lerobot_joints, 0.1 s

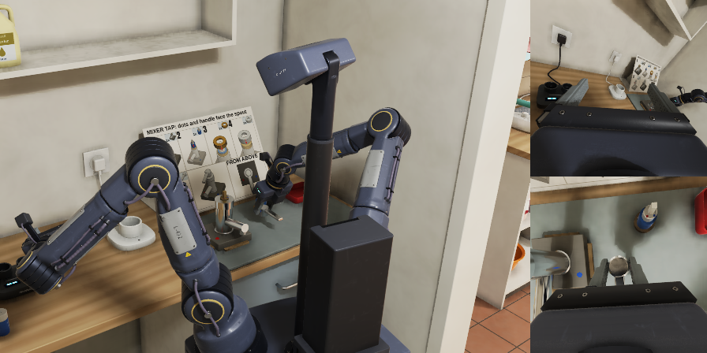R joints 27 34 42 105 112 -41 41, 544 -186 895, 44 8 -89, 18 -98 0, 37. L joints 67 -1 -9 115 78 90 69, 335 448 1091, 93 -36 -7, -31 -86 40, 110. Torso joints 454. Base. Camera -1034 662 1843, 80 -43 -42, -46 -89 4
{"right_j1.pos": 27.3, "right_j2.pos": 34.3, "right_j3.pos": 42.1, "right_j4.pos": 105.4, "right_j5.pos": 111.7, "right_j6.pos": -40.8, "right_j7.pos": 41.3, "right_grip.pos": 34, "left_j1.pos": 67.3, "left_j2.pos": -0.6, "left_j3.pos": -8.9, "left_j4.pos": 115.3, "left_j5.pos": 77.9, "left_j6.pos": 89.9, "left_j7.pos": 69.4, "left_grip.pos": 100, "t1.pos": 454.4, "forward.pos": 0.0, "left.pos": 0.0, "turn_left.pos": 0.0}

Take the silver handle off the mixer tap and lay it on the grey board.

{"right_j1.pos": 26.1, "right_j2.pos": 36.9, "right_j3.pos": 38.4, "right_j4.pos": 106.7, "right_j5.pos": 106.1, "right_j6.pos": -37.4, "right_j7.pos": 46.0, "right_grip.pos": 0, "left_j1.pos": 67.3, "left_j2.pos": -0.6, "left_j3.pos": -9.0, "left_j4.pos": 115.3, "left_j5.pos": 77.9, "left_j6.pos": 89.9, "left_j7.pos": 69.4, "left_grip.pos": 100, "t1.pos": 454.5, "forward.pos": 0.0, "left.pos": 0.2, "turn_left.pos": 0.0}
